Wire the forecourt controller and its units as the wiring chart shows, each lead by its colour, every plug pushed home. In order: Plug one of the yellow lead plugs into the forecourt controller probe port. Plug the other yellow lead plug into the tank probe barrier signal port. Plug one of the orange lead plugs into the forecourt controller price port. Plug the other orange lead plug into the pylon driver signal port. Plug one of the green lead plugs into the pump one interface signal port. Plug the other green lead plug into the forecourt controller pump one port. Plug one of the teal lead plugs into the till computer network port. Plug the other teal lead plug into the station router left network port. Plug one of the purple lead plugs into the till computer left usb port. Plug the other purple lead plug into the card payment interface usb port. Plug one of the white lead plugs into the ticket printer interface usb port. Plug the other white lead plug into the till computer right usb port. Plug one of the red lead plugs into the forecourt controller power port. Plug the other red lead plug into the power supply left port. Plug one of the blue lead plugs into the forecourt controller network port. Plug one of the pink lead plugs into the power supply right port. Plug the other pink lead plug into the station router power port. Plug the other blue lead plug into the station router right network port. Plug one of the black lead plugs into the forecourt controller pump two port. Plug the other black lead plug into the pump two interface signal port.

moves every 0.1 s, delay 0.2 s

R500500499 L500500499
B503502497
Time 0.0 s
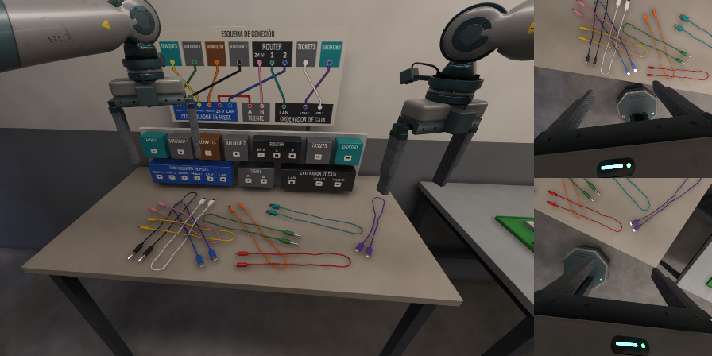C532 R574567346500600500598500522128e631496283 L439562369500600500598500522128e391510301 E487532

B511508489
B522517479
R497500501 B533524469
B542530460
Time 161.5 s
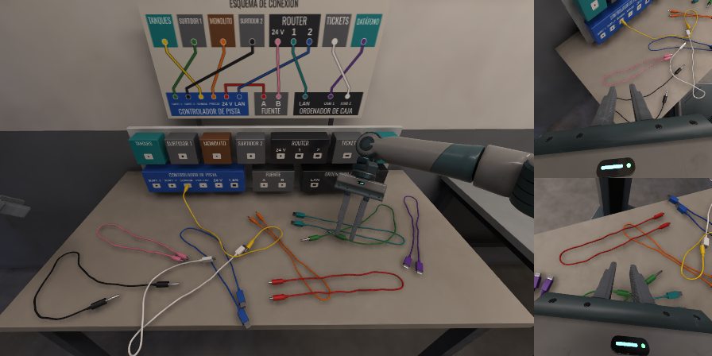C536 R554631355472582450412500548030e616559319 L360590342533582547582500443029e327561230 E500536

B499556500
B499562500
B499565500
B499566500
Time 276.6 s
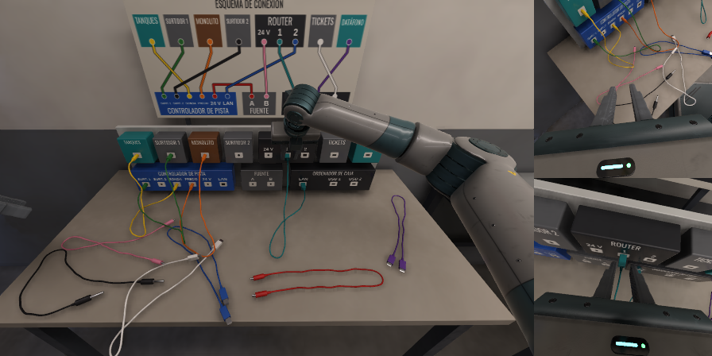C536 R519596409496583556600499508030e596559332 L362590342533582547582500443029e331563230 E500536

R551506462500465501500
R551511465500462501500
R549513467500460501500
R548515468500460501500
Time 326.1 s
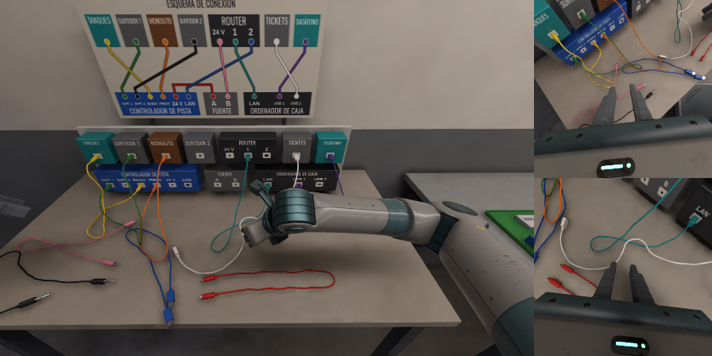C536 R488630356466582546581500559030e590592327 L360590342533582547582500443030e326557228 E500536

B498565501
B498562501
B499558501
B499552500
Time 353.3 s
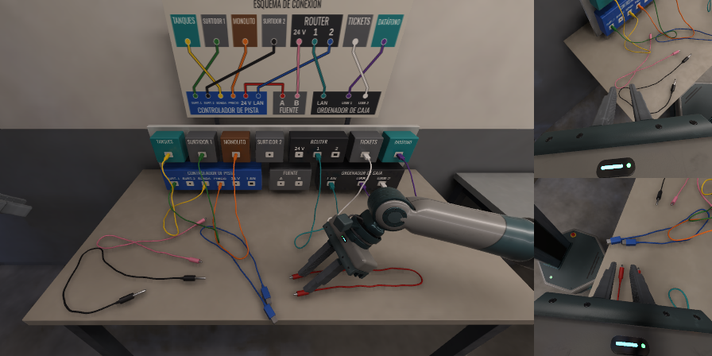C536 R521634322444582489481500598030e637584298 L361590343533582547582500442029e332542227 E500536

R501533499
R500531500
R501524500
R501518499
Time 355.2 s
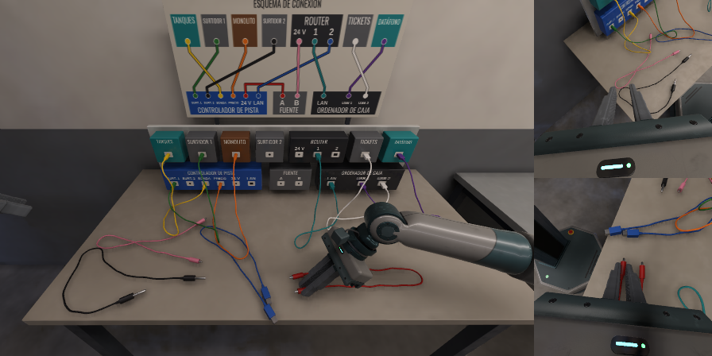C536 R522641324443582491484500599011e638588296 L361590343533582547582500442029e332542227 E500536

R480445543500524500500
R471455551500527500500
R466464555500530500500
R459476554501532500500
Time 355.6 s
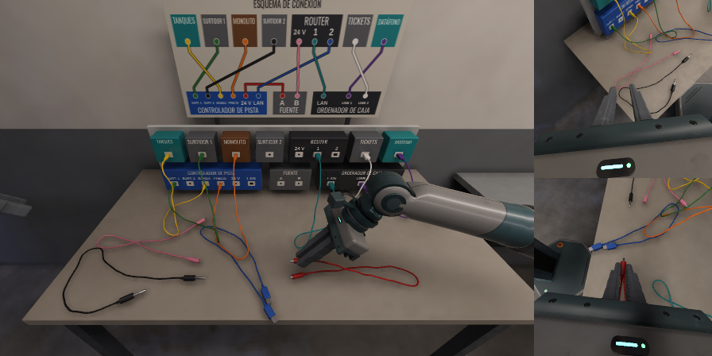C536 R516623337443582505509500600011e633579305 L361590343533582547582500442029e331542227 E500536

R453483550501534501500
R447490545501534500500
R443494540501535500500
R441498536501535500500
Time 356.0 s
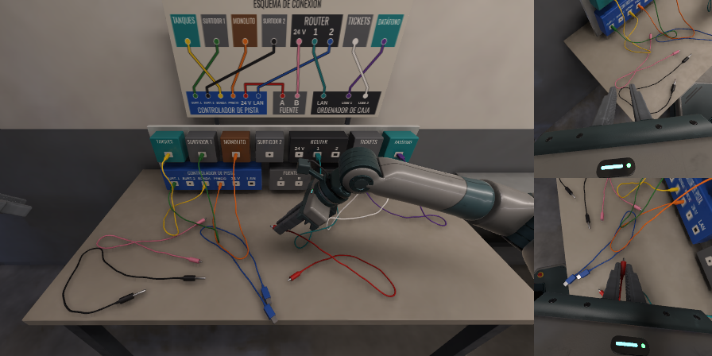C536 R502616354449582525545501589011e617577319 L361590343533582547582500442029e332542227 E500536

R441500534502535500500
R441501534502534500500
R442504535501533500500e409499525
R445507539501533500500
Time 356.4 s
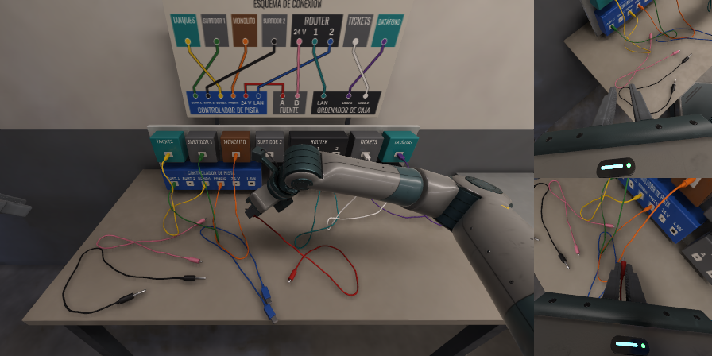C536 R485615365461582541573500569011e597577330 L361590343533582547582500442029e332541227 E500536

R450511545501532500500
R463517552502531500500
R477523559502530500500
R491531564502527500500e448509496
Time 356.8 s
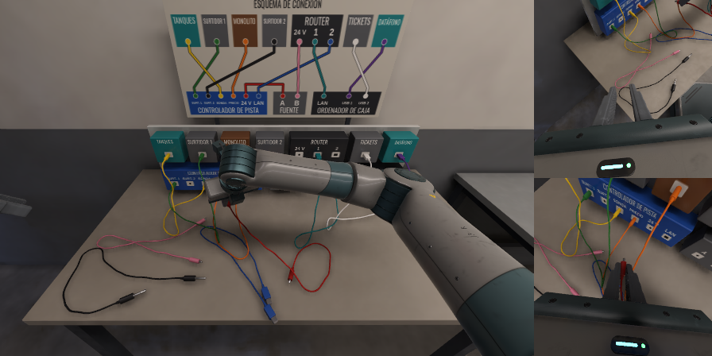C536 R465619382481583553594500533011e561578337 L361590343533582547582500442029e332541227 E500536

R500535566501524500500e453507495
R510533560501518500500
R518526551501512500500
R521517538
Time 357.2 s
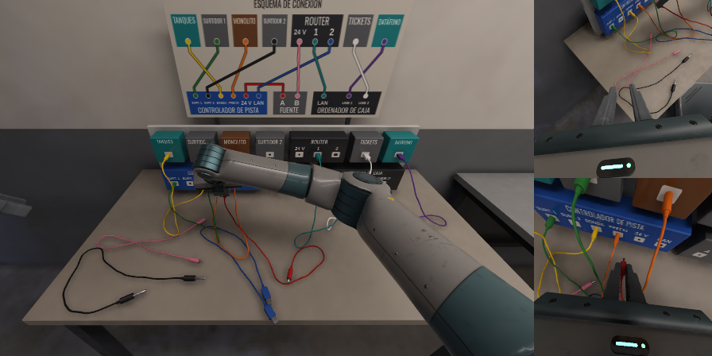C536 R463629403498583556600500504011e544580336 L361590343533582547582500442029e332541227 E500536

R519510527
R512505515
R506502507
hold
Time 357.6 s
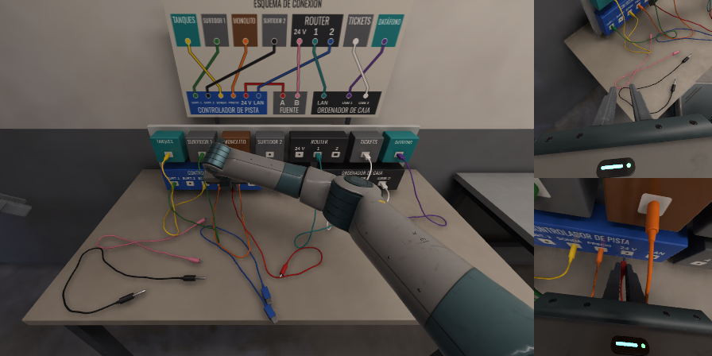C536 R469633414501582557600500499011e543581336 L361590343533582547582500442029e332541227 E500536

hold
hold
hold
R501500499
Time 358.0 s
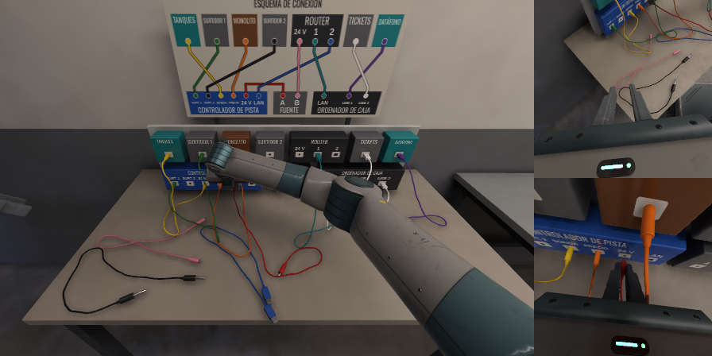C536 R469633415501582557600500499011e543581336 L361590343533582547582500442029e332541227 E500536

R501501501
R502501503
R502500505
R501500506
R501499507
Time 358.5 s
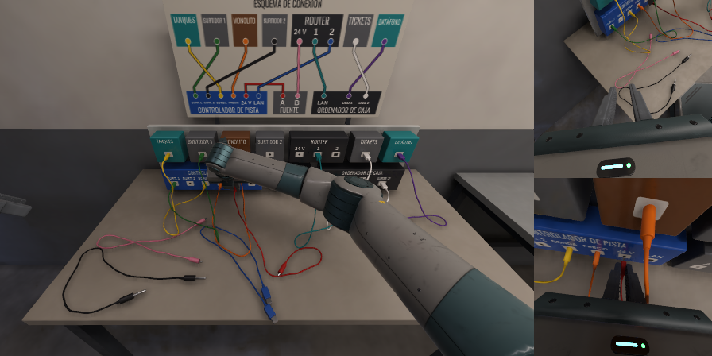C536 R469634416501582557600500499011e543581335 L361590343533582547582500442029e332541227 E500536

R501500507
R501500508
R501500509
R502500510
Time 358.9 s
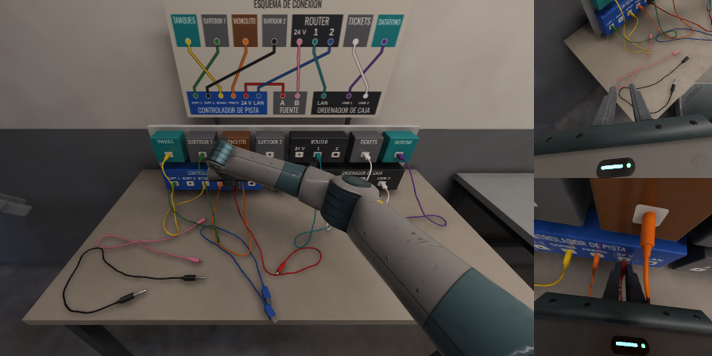C536 R469634418501582557600500499011e541581336 L361590343533582547582500442029e332541227 E500536

R502500512
hold
hold
hold
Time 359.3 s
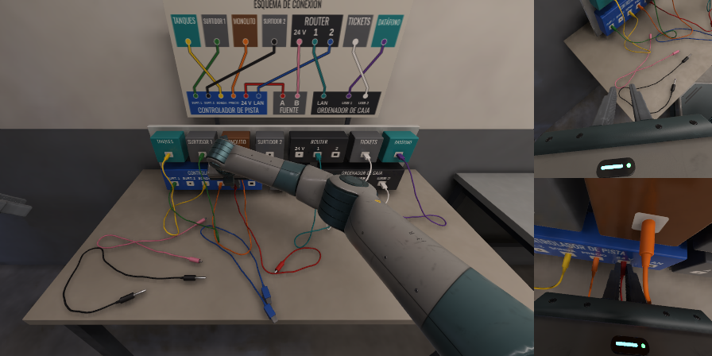C536 R469634419501583556600500499011e539580336 L361590343533582547582500442029e332542227 E500536

hold
R502500503502500501500
R501500500500500500519
R501500499
hold
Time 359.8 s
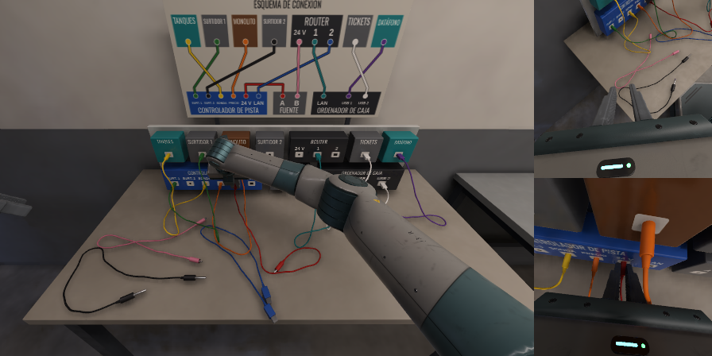C536 R469634419501583555600500499011e539580336 L361590343533582547582500442029e332542227 E500536

hold
R502498497
R502489492500499501500
R502478485500497501500e518490504
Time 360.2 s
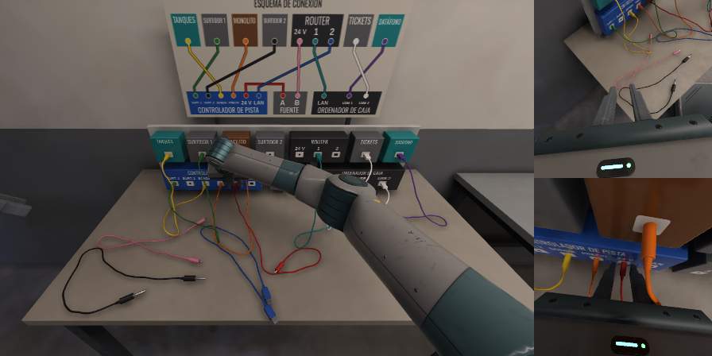C536 R469634419501583555600499499030e540580335 L361590343533582547582500442029e332541227 E500536

R503464473501488501500
R505457463500479500500
R509456455500469500500
R512460450500463500500
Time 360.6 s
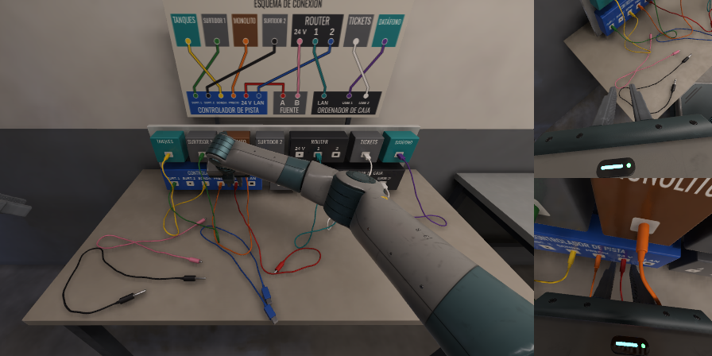C536 R469626413497583556600500506030e550577337 L361590343533582547582500442029e332541226 E500536

R516468447500458500500e572492498
R519476445500456500500e570494494
R521483446499455501500e568496490
R523489447499454501500
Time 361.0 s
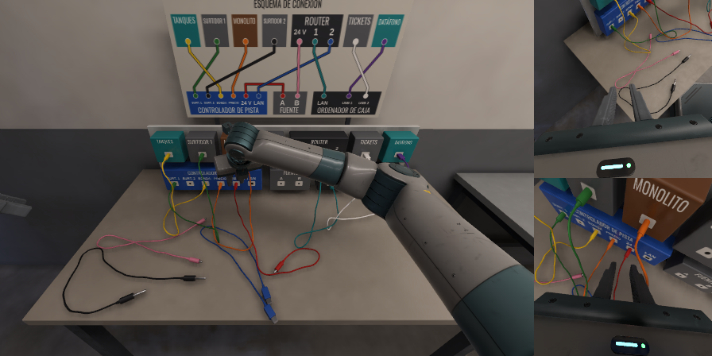C536 R473613397474583550589499546030e572574337 L361590343533582547582500442029e332541227 E500536

R524494448499453501500
R526498449500452501500
R527502450500452501500
R528504451499452501500
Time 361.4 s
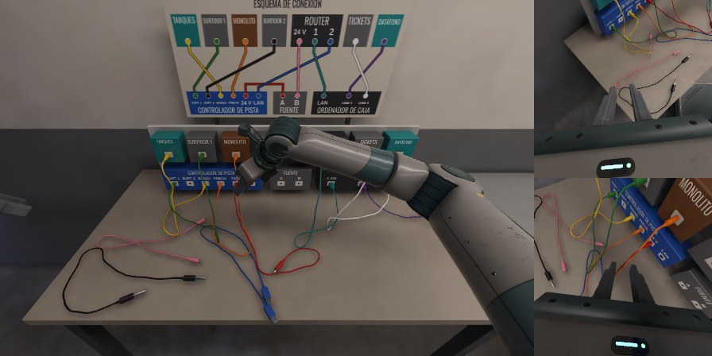C536 R480610380453583531553499585030e592574332 L361590343533582547582500442029e332541227 E500536

R529507452499452501500
R530509452499453501500
R532513452499453501500
R534517452499453501500
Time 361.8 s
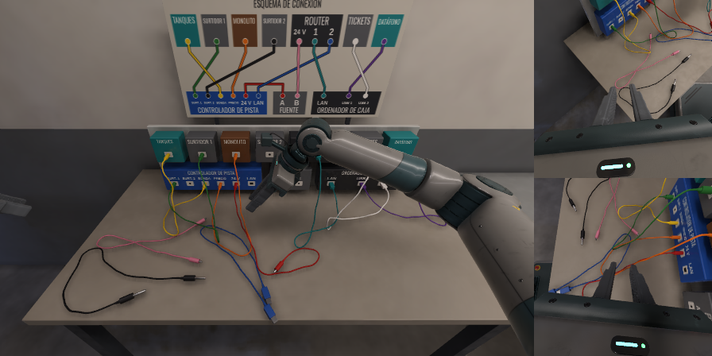C536 R489612364444583501502499600030e602578327 L361590343533582547582500442029e332541227 E500536

R536524453499454501500
R536532457499456501500
R530539467499462500500
R522542478499469500500e491517499
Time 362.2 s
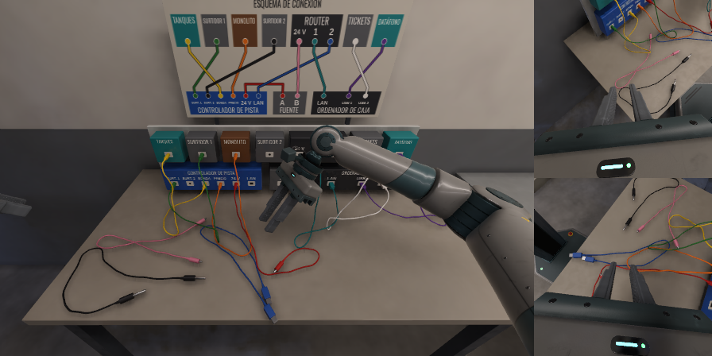C536 R500618348450582473451499587030e605584325 L361590343533582547582500442029e332541227 E500536

R512538488499477500500
R506529495500485500500
R503518497
hold
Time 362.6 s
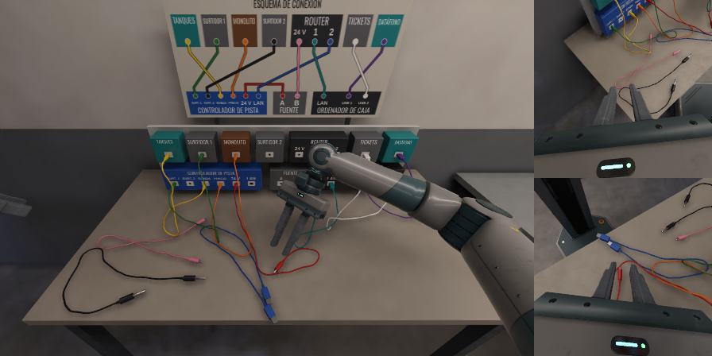C536 R507631341462582456424500565030e602589324 L361590343533582547582500442029e332541227 E500536

hold
hold
R500500500
hold
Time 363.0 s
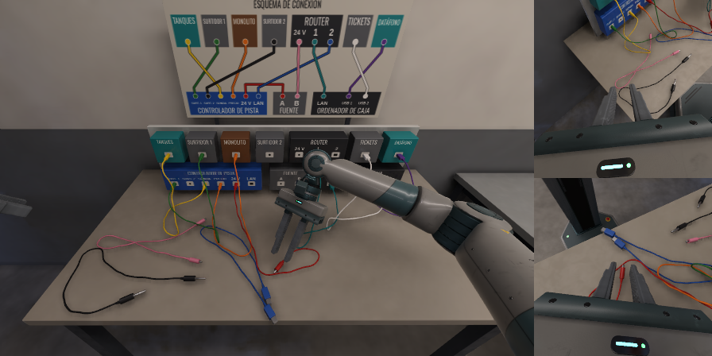C536 R507634341464582455421500562030e601590324 L361590343533582547582500442029e332541227 E500536

R500507500500499500494
R499518501
R498528501
R498532500
R500529499
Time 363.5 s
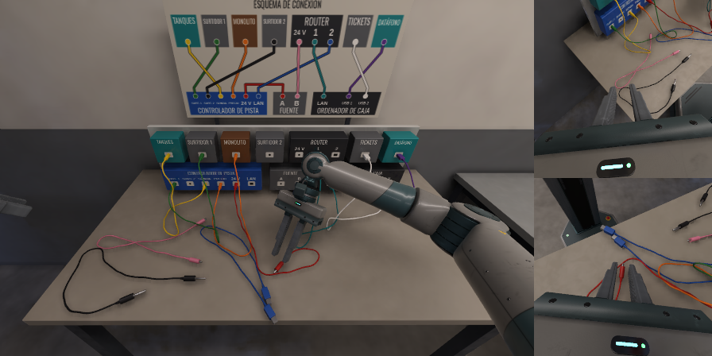C536 R507639342465582454421500561024e600592324 L361590343533582547582500442029e332541227 E500536

R501522499
R501514499
hold
hold
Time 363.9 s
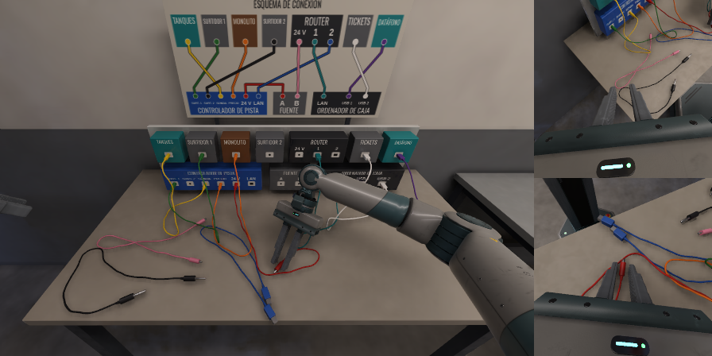C536 R507647341465582454421500561024e599597323 L361590343533582547582500442029e332541227 E500536

R500503500501500500476
hold
hold
R500503499500500500500
hold
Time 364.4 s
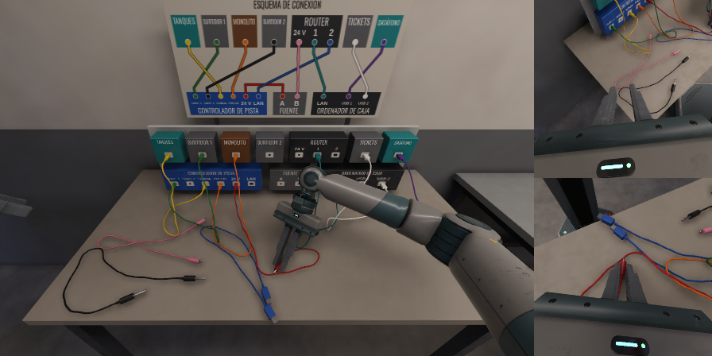C536 R507647342465582455421500561011e599597323 L361590343533582547582500442029e332542227 E500536

hold
R501491502
R502480507500503500500
R503467516500514500500e513481502
R505462524500526500500
R505465531500537500500
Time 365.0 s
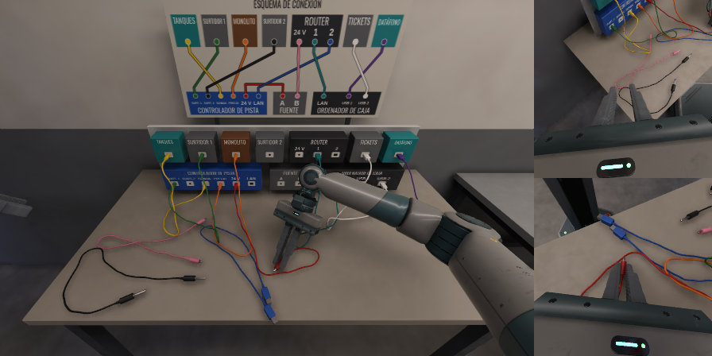C536 R507645342465582455421500561011e599596323 L361590343533582547582500442029e332541227 E500536

R505470536500542500500
R504477538500545501500
R503482538500547501500
R503486537500548501500
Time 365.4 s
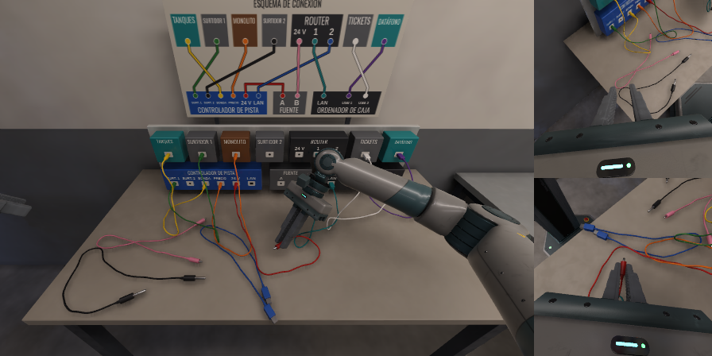C536 R508633352452582470448500585011e608589321 L361590343533582547582500442029e332541227 E500536

R503489536500548500500
R503492536500547500500e513492494
R502493536501547500500
R502495536501548500500
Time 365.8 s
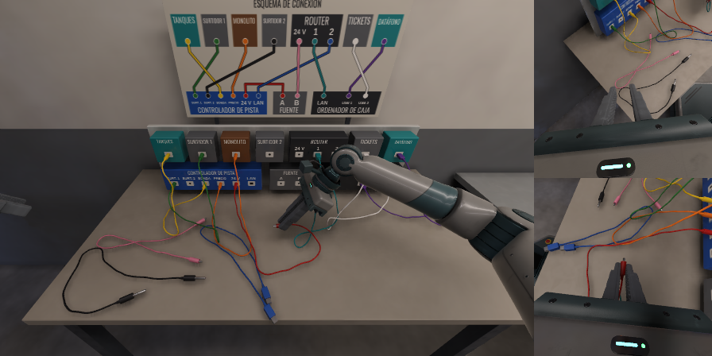C536 R509628367443582503507500600011e617587316 L361590343533582547582500442029e332541227 E500536

R502496536501548501500
R502498537500548501500
R503499538500548501500
R503501540500548500500
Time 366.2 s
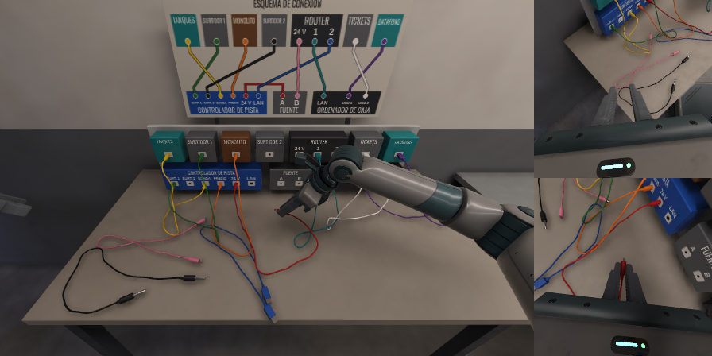C536 R510626377452582530552500585011e616586317 L361590343533582547582500442029e332541227 E500536

R503503542501547500500
R504508544501546499500
R504512546501544499500
R505516546500535499500
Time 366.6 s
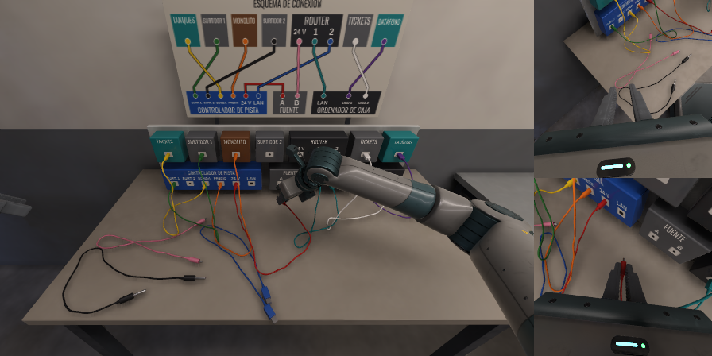C536 R511627393477582552592501540011e601589325 L361590343533582547582500442029e332541227 E500536

R504517544500525500500e459502513
R504514537
R503509528501506500500
R502505517
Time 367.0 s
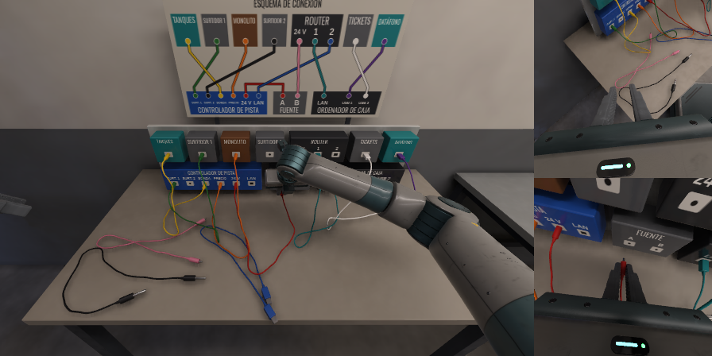C536 R512632408498582557600500502011e586590330 L361590343533582547582500442029e332541227 E500536

hold
hold
hold
hold
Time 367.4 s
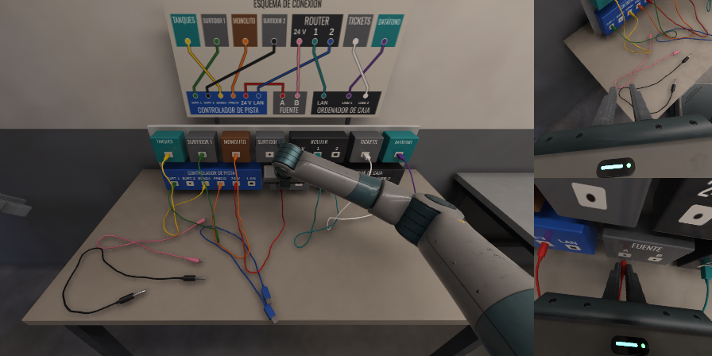C536 R513633414500582557600500499011e584590331 L361590343533582547582500442029e332541227 E500536

R501500500
R501500502
R501500504
R501499506
R501499506
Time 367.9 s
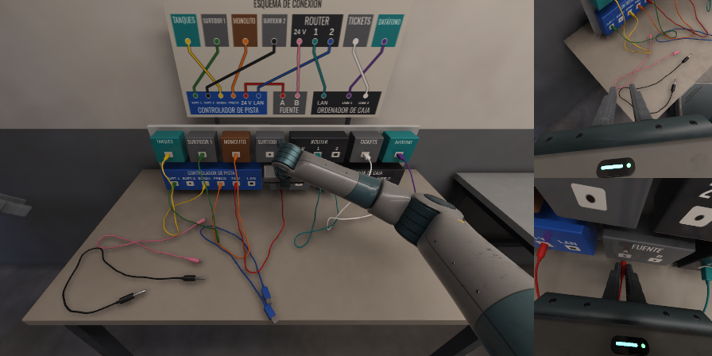C536 R513634415500582557600500499011e583590331 L361590343533582547582500442029e332541227 E500536

R501499507
R501500507
R501500508
R501500509
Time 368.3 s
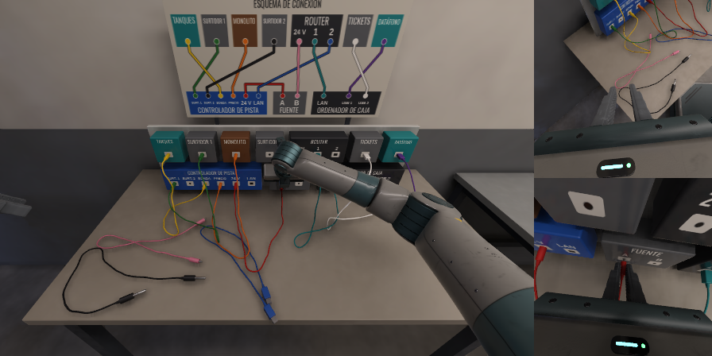C536 R513633417500582557600500499011e582589332 L361590343533582547582500442029e332541227 E500536

R501500511
R501500511
hold
hold
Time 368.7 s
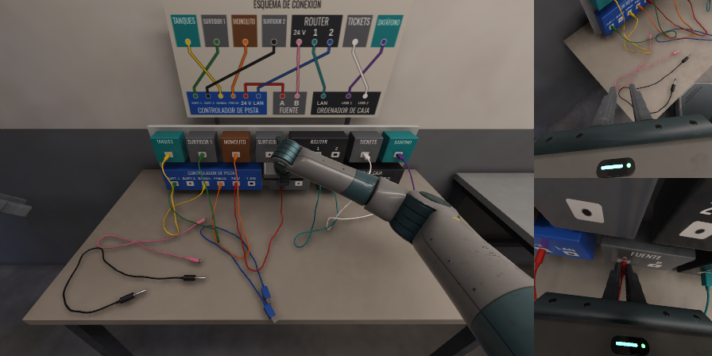C536 R513634419500583556600500499011e581589332 L361590343533582547582500442029e332542227 E500536

hold
R501500503501500500500
R501500500500500500518
R500500499
hold
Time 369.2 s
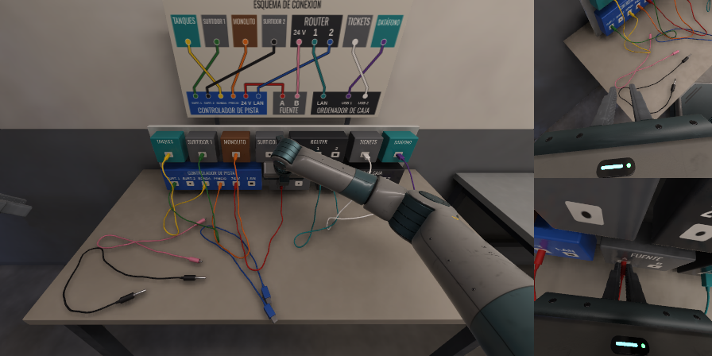C536 R513633419501583556600500499026e580589332 L361590343533582547582500442029e332542227 E500536

hold
R502497497
R501489493500499500500
R501478486500496500500
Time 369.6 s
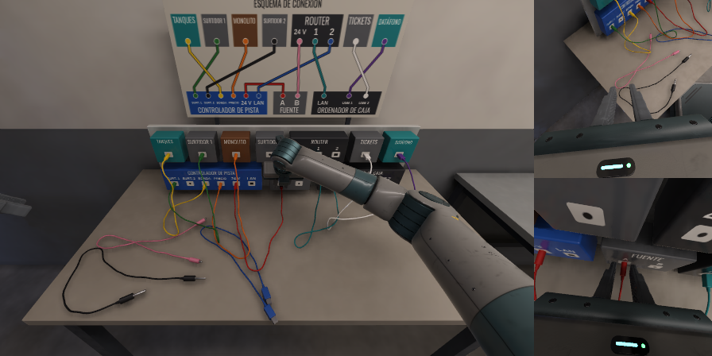C536 R512633418501583556600500499029e580589332 L361590343533582547582500442029e332541227 E500536

R500464477500487501500e526483498
R500456469500476500500
R499454463500466500500
R497458458500460500500
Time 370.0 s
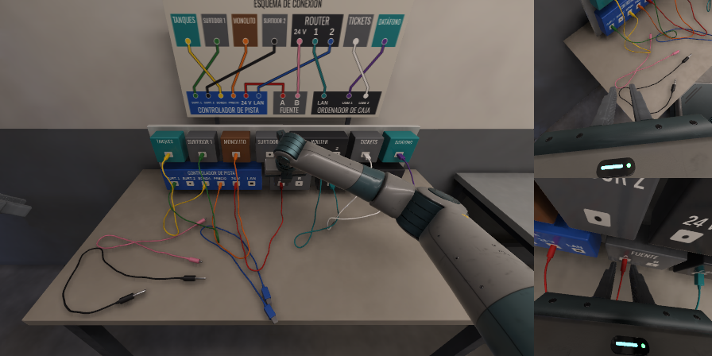C536 R512624412494583556599500511029e588584331 L361590343533582547582500442029e332541227 E500536

R495468454500456501500
R494476451500454501500
R494485450499453501500
R494491449499452501500
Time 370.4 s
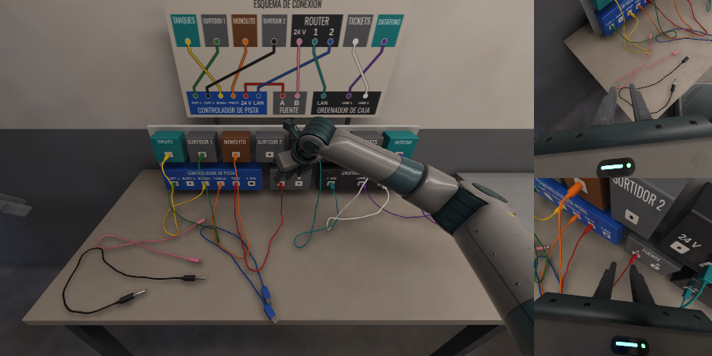C536 R510612398469583547583499556029e603580327 L361590343533582547582500442029e332541227 E500536

R493496450499451501500
R493499451500451501500
R494501453500451501500
R495503454500451501500
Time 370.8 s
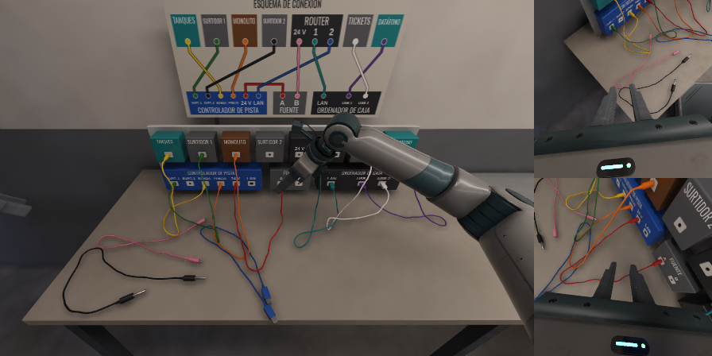C536 R508610382449583523541500591029e610580323 L361590343533582547582500442029e332541227 E500536

R494504454499451501500
R494505454499451501500
R494505455499451501500e477500512
R495505455500451500500
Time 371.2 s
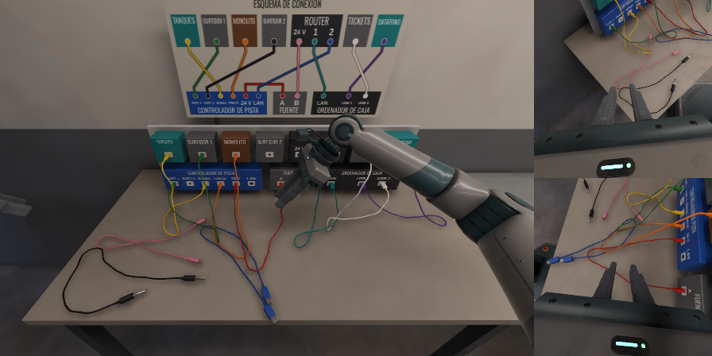C536 R506611369444583496493500600029e609581323 L361590343533582547582500442029e332541227 E500536

R496506455500451500500
R496507454500452500500
R496508454499452500500
R496509454500452500500e465489515
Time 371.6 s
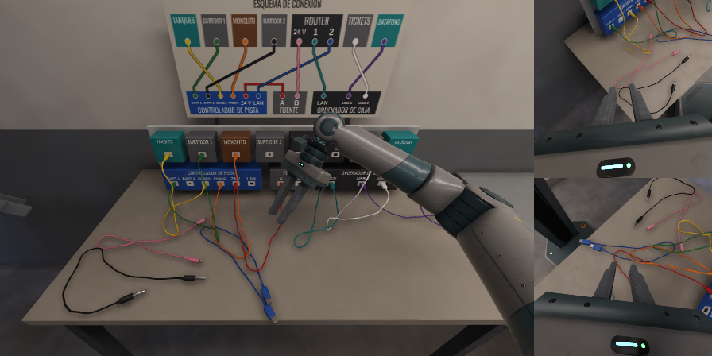C536 R504613354455583466440500580029e601582327 L361590343533582547582500442029e332541227 E500536

R496510454500452500500e468474516
R497511453500453500500e470463516
R497512452499454500500e467461515
R497515451499455500500e464464513
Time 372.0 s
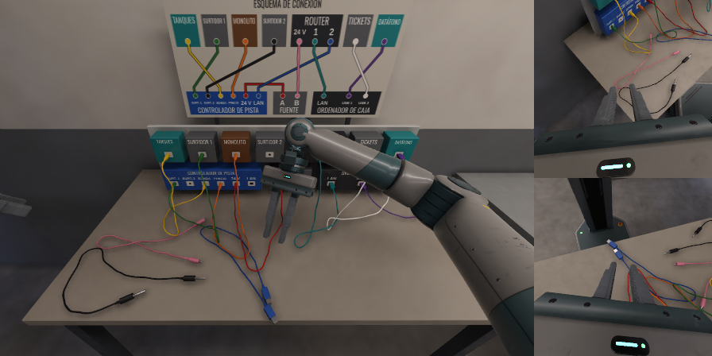C536 R502616336483582446405500530029e587576333 L361590343533582547582500442029e332541227 E500536

R497519450499456500500e459475511
R497523451500457500500e457481509
R498527457500462500500e461494506
R499530466500469500500e465502504
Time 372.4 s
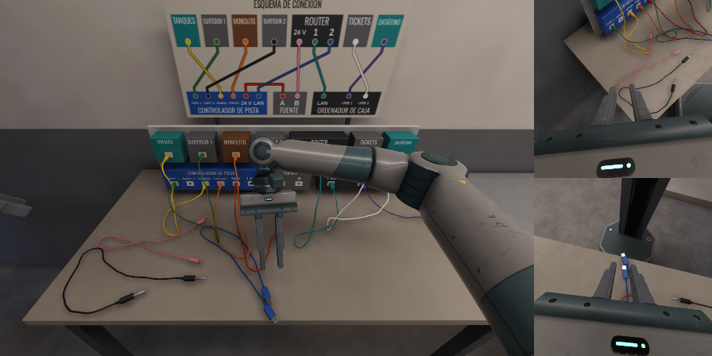C536 R500623320513582444402500478029e574566337 L361590343533582547582500442029e332541227 E500536

R500529477500478500500e474503502
R501524487500485501500e482499501
R501515494500492501500e488494501
hold
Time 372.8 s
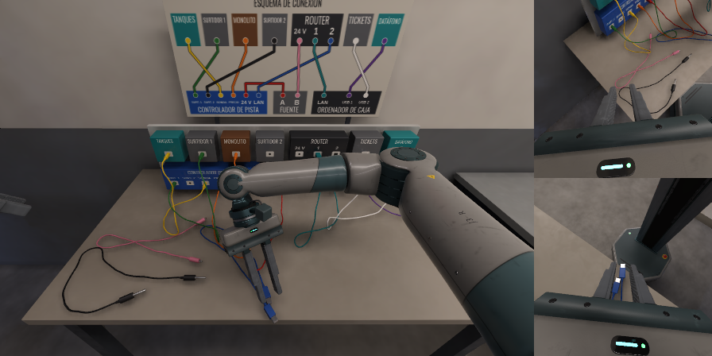C536 R500632311529582450414500450029e564566339 L361590343533582547582500442029e332541227 E500536

R500503499500499500500
hold
hold
hold
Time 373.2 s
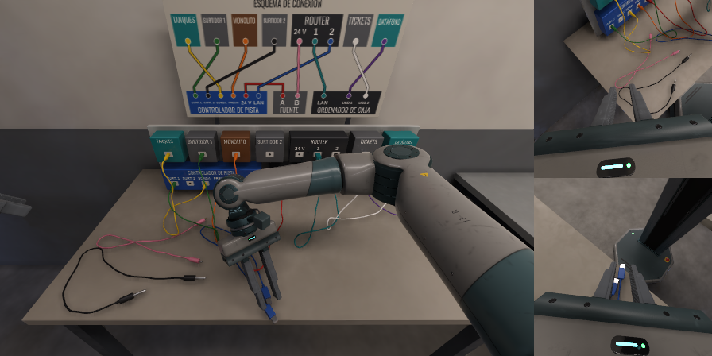C536 R500634311531582451415500447029e563565339 L361590343533582547582500442029e332541227 E500536

R498501505503500502483
R493502512507500505500
R487504521512500508500
R482505528516500511500
R480505530517500511500
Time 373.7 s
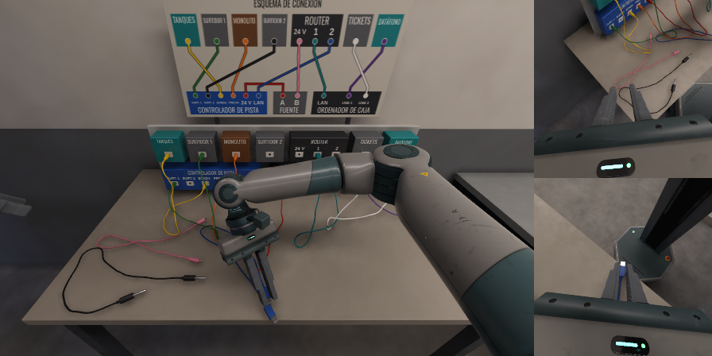C536 R499634313528585455415500447012e563564339 L361590343533582547582500442029e332541227 E500536

R481504528516500511500
R485503522513500508500
R490505515510500506500
R495520509506500504500e499505500
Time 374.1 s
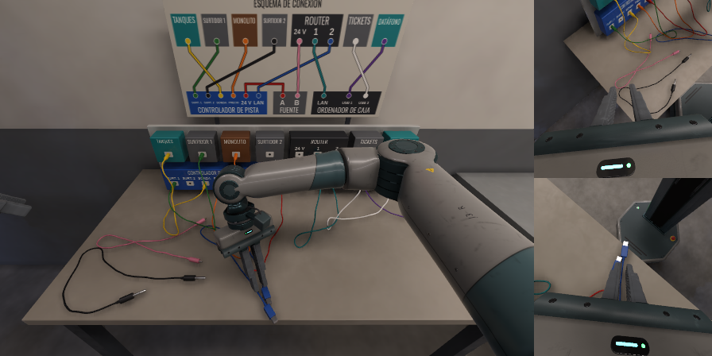C536 R492636323518594471415500447012e564561339 L361590343533582547582500442029e332541227 E500536

R498535504e499518499 Le500500501
R500537501e498520499
R500526499e498515499
R501513499e500509499
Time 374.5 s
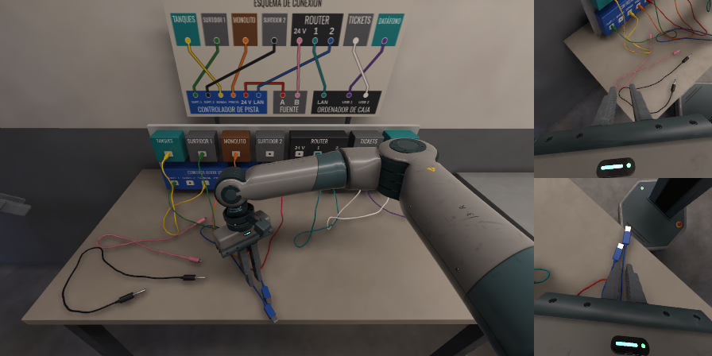C536 R490642326514596478415500447012e564565339 L361589343533582547582500442029e332541227 E500536

Re499503500
hold
hold
R501501499
